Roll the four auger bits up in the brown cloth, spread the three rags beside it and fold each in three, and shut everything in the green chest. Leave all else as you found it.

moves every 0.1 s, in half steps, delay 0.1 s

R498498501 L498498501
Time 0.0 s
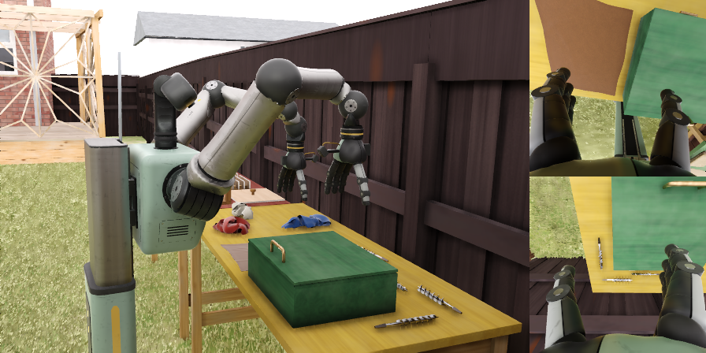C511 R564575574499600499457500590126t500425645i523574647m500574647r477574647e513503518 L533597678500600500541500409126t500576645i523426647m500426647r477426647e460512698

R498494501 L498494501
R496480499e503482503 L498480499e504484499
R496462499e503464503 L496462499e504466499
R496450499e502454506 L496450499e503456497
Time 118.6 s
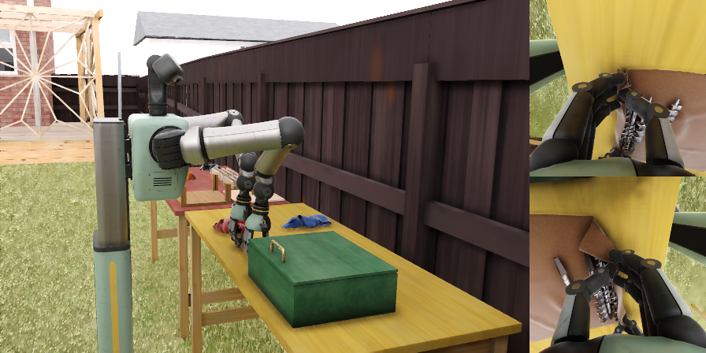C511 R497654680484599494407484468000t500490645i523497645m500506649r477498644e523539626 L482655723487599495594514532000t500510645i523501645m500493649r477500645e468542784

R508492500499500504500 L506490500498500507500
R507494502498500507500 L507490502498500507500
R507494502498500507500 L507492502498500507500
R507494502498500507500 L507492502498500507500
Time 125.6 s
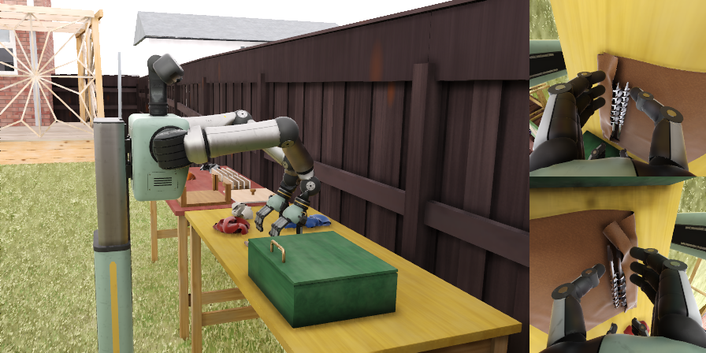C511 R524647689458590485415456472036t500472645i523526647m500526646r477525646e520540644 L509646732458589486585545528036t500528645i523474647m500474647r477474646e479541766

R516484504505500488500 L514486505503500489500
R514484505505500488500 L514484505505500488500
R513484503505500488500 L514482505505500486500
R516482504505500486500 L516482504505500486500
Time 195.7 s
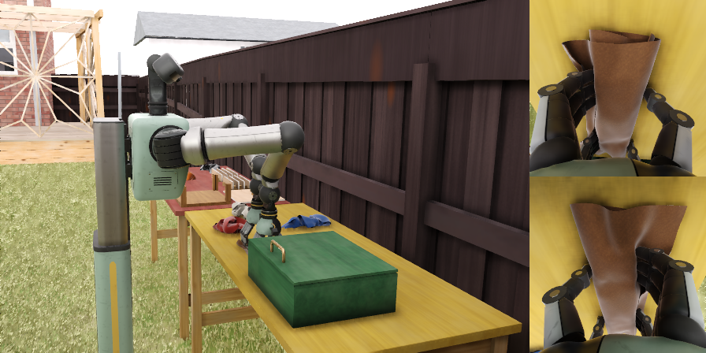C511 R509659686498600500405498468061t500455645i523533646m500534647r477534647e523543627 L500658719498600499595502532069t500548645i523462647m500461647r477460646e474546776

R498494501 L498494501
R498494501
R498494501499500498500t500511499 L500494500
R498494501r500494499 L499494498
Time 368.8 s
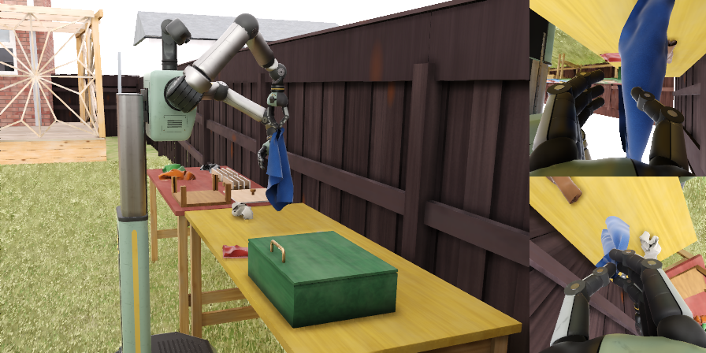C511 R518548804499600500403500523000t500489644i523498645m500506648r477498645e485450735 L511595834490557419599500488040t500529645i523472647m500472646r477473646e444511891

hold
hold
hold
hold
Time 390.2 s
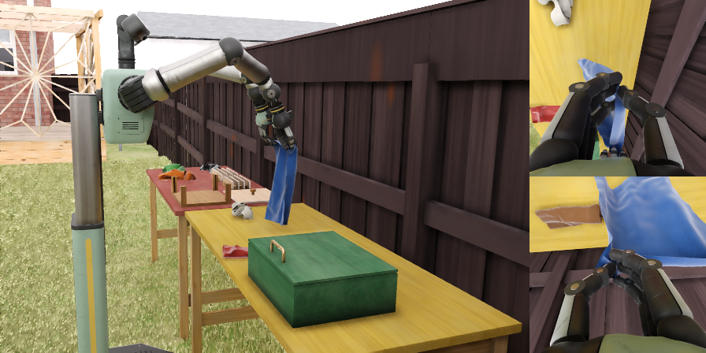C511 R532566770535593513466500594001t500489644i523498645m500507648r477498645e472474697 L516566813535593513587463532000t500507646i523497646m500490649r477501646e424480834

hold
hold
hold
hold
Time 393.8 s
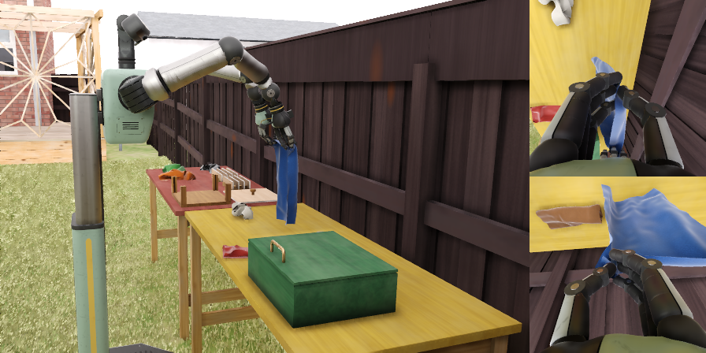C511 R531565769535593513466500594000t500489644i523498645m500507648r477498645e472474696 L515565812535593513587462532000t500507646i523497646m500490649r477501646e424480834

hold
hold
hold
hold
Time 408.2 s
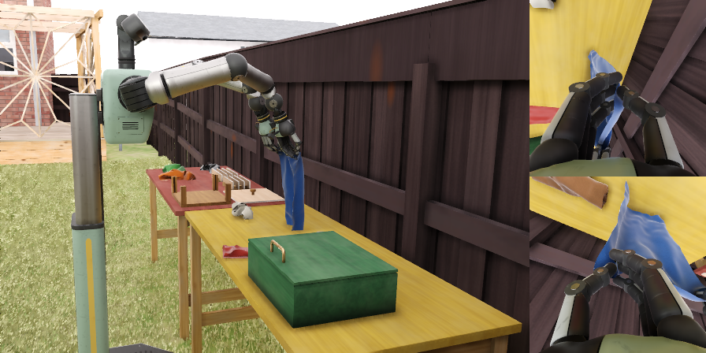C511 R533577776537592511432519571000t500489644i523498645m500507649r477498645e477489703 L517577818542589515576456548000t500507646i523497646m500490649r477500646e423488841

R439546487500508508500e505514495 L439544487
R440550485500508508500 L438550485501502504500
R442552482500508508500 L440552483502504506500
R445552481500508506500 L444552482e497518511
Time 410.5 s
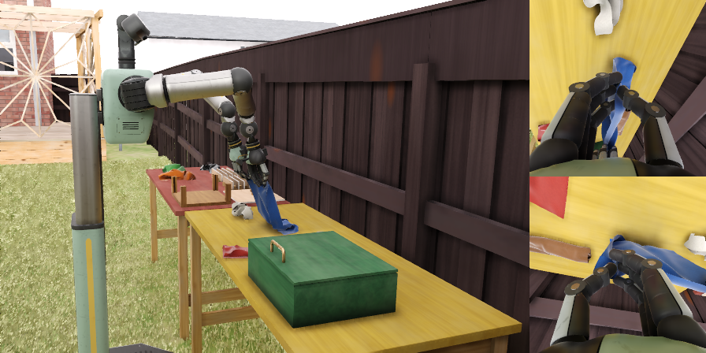C511 R501604767524597507440509580000t500490644i523498645m500507649r477498645e481500697 L486605809535593512582463544000t500507646i523497646m500490649r477500646e419498849

R474482488498500507500 L474480488498502507500
R472480487498500509500 L472478487496502509500
R469478485496502509500 L469478485497502511500
R467476484496502509500e497482497 L467476486497502511500
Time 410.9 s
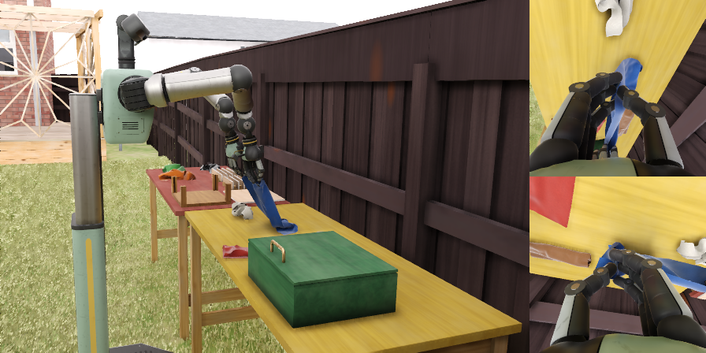C511 R495600764518598505440507580000t500490644i523498645m500507649r477498645e481498694 L480601806529595509585470544000t500507646i523497646m500490649r477500646e418495850

R465474484496500509500 L465474484497502511500
R461472483496500509500 L462472483495500512500
R458472482497500511500 L460470482495500514500e494478500
R458472480495502512500 L460470482495502514500e494478500
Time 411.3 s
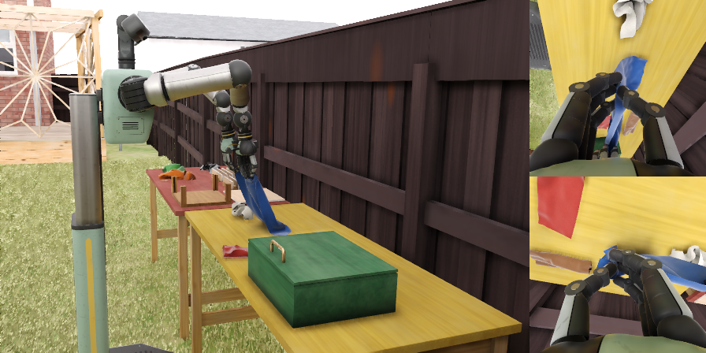C511 R487595761511599502440505580000t500490644i523498645m500507649r477498645e480494692 L472595803521598506587479544000t500507646i523497646m500490649r477500646e416491850

R458470480495502512500e495472495 L458470480495502514500e492480500
R456470481497500513500e490462494 L456468481493502514500
R454468481495500514500 L454466481494502516500
R453468479495500514500 L454466481494502516500
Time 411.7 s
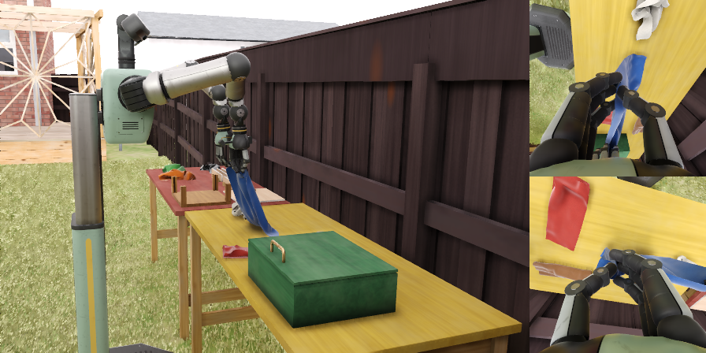C511 R478588757502600499440502580000t500490644i523498645m500507649r477498645e479487690 L462588799510599502590490543000t500507646i523497646m500490649r477501646e414486851

R455468479495500514500 L455468479494502516500
R453468479495502514500e490468492 L453468479494504516500
R453468477495502514500e486460493 L455466477494504516500
R451466478495500514500 L451466480496502516500
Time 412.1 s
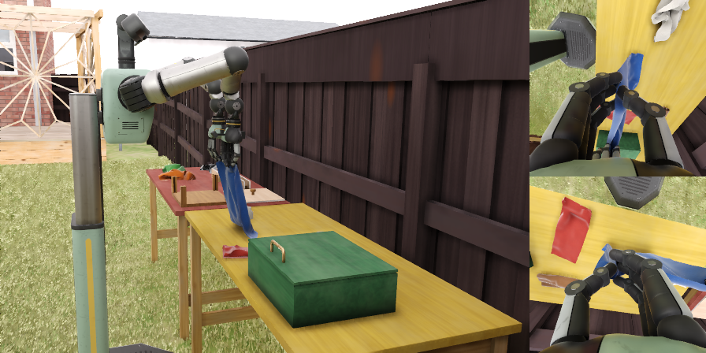C511 R468582752492600496441498580000t500490644i523498645m500507649r477498645e477481687 L452581794498600497591503541000t500507646i523497646m500490649r477501646e411483852

R451466480495500514500 L451466480496502516500
R453466479495502514500 L453466477494502516500e491478496
R453468477495502514500 L455468479494502516500e487466491
R453468479495500514500 L455468479494502516500e488470493
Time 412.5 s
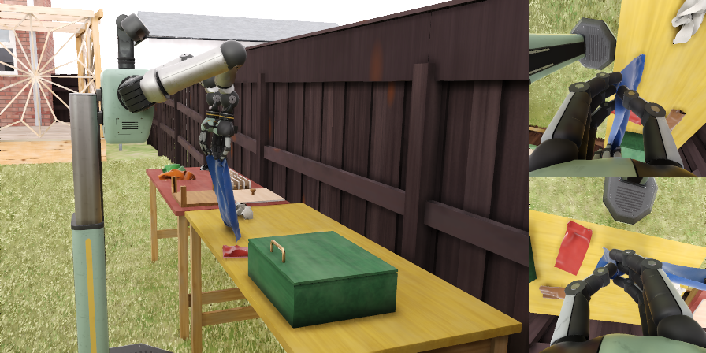C511 R458574748482598493442495581000t500490644i523498645m500507649r477498645e476478683 L442574790487599494591515539000t500507646i523497646m500490649r477501646e409478851

R453470479495500514500 L455468479494502516500e491482498
R454472481495500514500 L456470481493502514500
R456476481495500512500e492482492 L456474483493502514500
R458484482495500512500e488476495 L458484482495502514500
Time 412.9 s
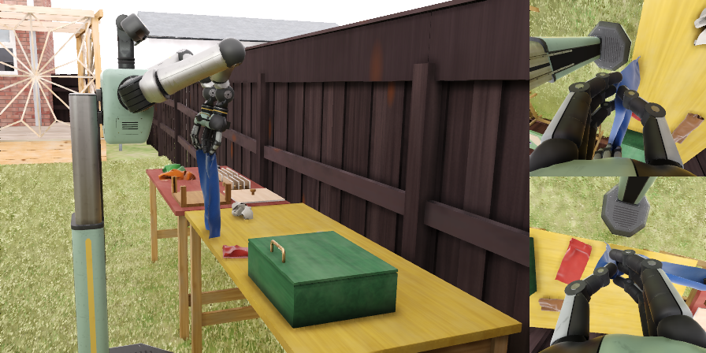C511 R448568744473596490442493581000t500490644i523498645m500507649r477498645e474476680 L432568786476597489589526537000t500507646i523497646m500490649r477501646e406475851

R461494483495502512500e495488495 L458494482495502514500
R462500483497502511500 L462500481495502514500
R464500482497500511500 L464500482495502514500
R464500482497500511500 L467500484495502512500
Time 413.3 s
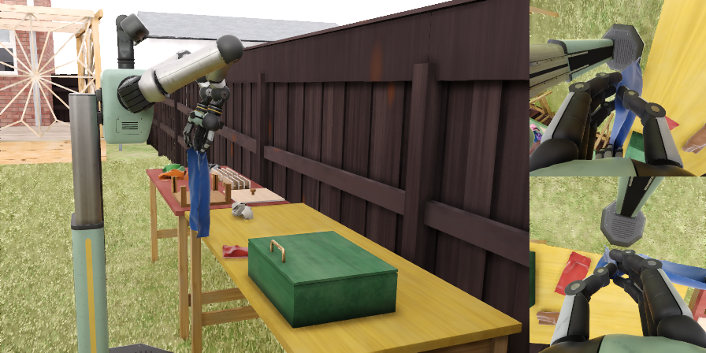C511 R440568740465593487443490582000t500490644i523498645m500507649r477498645e474475678 L424568782467593487587536534000t500507646i523497646m500490649r477501646e407476852

R467500486498500509500 L469500485496502509500
R468500488498500507500 L470500487496502509500
R472498489498500507500 L472498489496502509500
R477498490498500507500 L475498490498502507500
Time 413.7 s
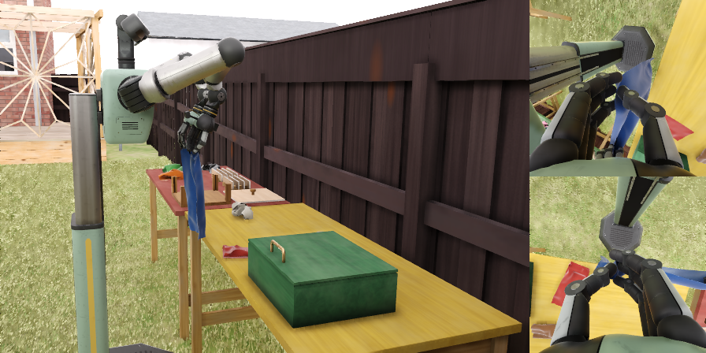C511 R433568737460590485444488582000t500490644i523498645m500507649r477498645e475478677 L418568780460590485585543532000t500507646i523497646m500490649r477501646e408478852

R481500491498500507500 L481500491497500505500
L488500493
R495500497 L495500497501500502500
R496498499
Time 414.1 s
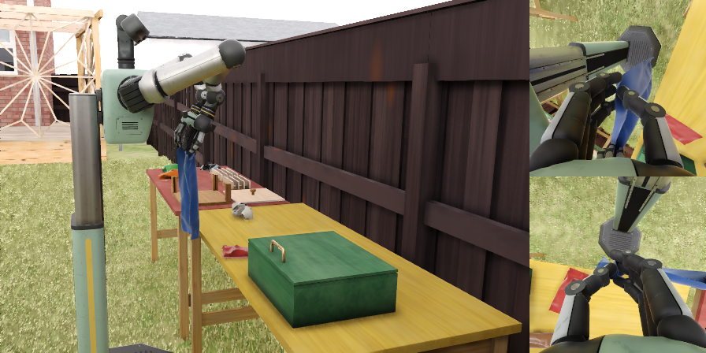C511 R431568736457589484444488582000t500490644i523498645m500507649r477498645e476479676 L415568778458589484584545531000t500507646i523497646m500490649r477501646e408479852

hold
hold
hold
hold
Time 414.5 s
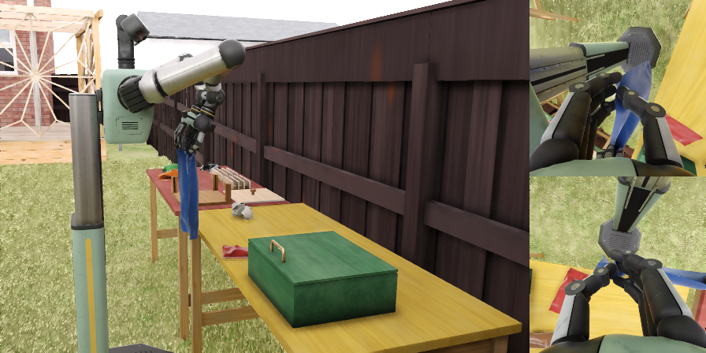C511 R431568736457589484444488582000t500490644i523498645m500507649r477498645e476479676 L415568778457589484583545531000t500507646i523497646m500490649r477501646e408479852

L498498501
hold
hold
hold
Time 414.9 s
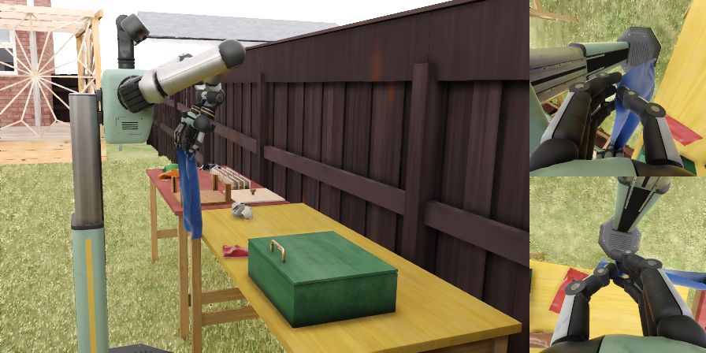C511 R431568736457589484444488582000t500490644i523498645m500507649r477498645e476479676 L416568779457589484583545531000t500507646i523497646m500490649r477501646e408479852

hold
hold
hold
hold
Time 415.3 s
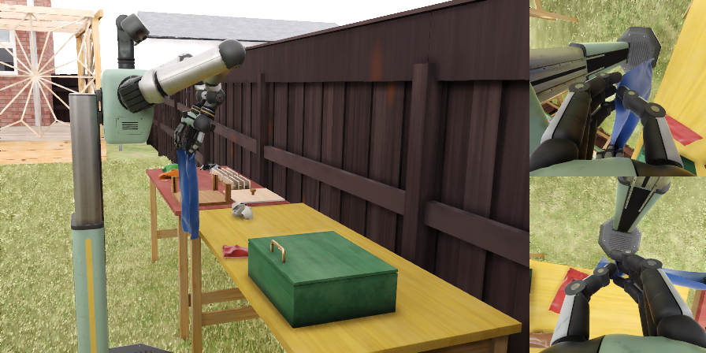C511 R431568736457589484444488582000t500490644i523498645m500507649r477498645e476479676 L415568779457589484583545531000t500507646i523497646m500490649r477501646e408479852

hold
hold
hold
hold
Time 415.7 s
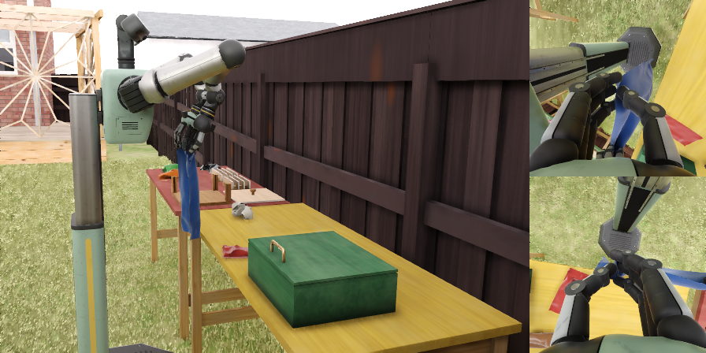C511 R431568736457589484444488582000t500490644i523498645m500507649r477498645e476479676 L415568779457589484583545531000t500507646i523497646m500490649r477501646e408479852

hold
hold
hold
hold
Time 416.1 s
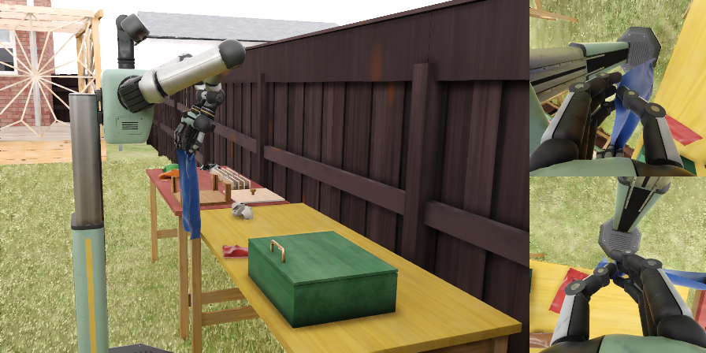C511 R431568736457589484444488582000t500490644i523498645m500507649r477498645e476479676 L415568779457589484583545531000t500507646i523497646m500490649r477501646e408479852

hold
hold
hold
R498502499 L498500499
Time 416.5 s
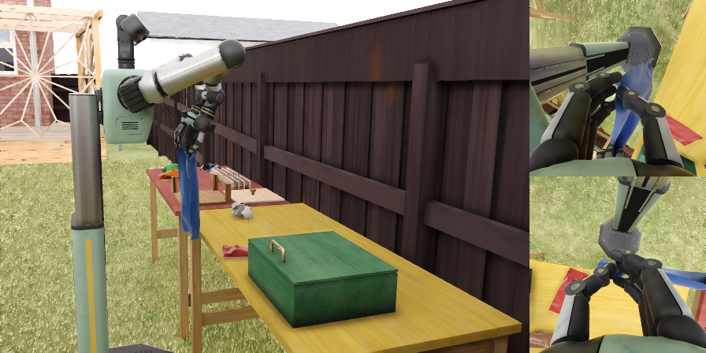C511 R431568736457589484444488582000t500490644i523498645m500507649r477498645e476479676 L415568779457589484583545531000t500507646i523497646m500490649r477501646e408479852

R498510499e499506502 L498510499e499506498
R498522499e498520501 L498524499e499520498
R498536499e498536501 L498536499e500536500
R498548501e501546504 L498546499e502546499
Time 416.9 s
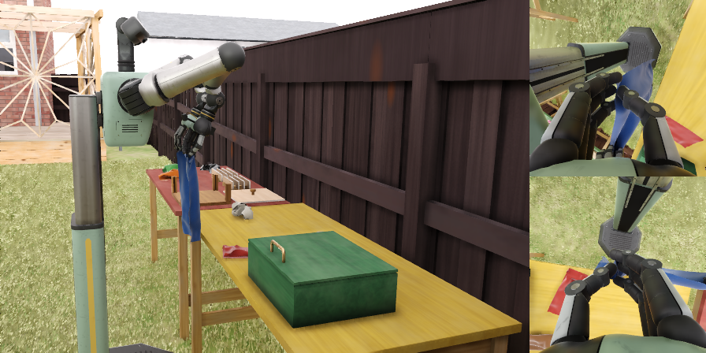C511 R431573736457589484444488582000t500490644i523498645m500507649r477498645e475483676 L415573779457589484583545531000t500507646i523497646m500490649r477501646e408483852

R498554501e503550503 L498552499e504552501
R498550499e503550503 L498550499e504550501
R499542498e502544499 L498542499e502544499
R498538499e500540500 L498540499e500540500
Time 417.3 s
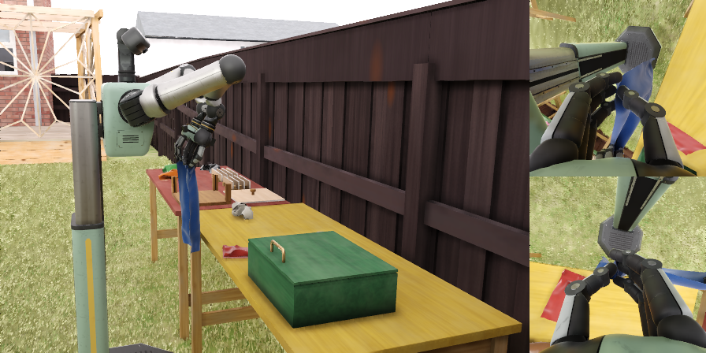C511 R431584736457589484444488582000t500490644i523498645m500507649r477498645e476493677 L415584779457589484583545531000t500507646i523497646m500490649r477501646e409494852

R498540499e500542500 L498542499e500542500
R498542499e501544502 L498542499e500544500
R498544499e501546502 L498544499e500546500
R498542499e500544500 L498540501e500544500
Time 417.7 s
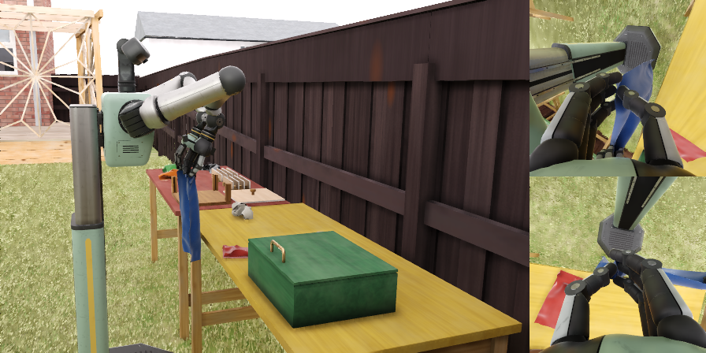C511 R431593736457589484444488582000t500490644i523498645m500507649r477498645e476503677 L415593778457589484583545531000t500507646i523497646m500490649r477501646e409503852

R498540499e500542500 L498540501e500544500
R498530499e498536499 L498530499e496536501
R498518499e498524499 L498516499e496522499
R498506499
